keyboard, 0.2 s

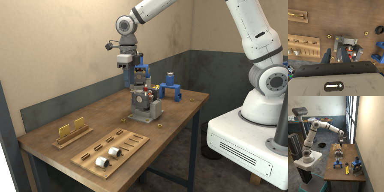R -64 241 788, 0 100 0, 35 0 94, 33. Base. Camera 407, -1 36 93, 100 2 0

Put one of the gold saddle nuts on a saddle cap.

> a14 f8 s10 q21
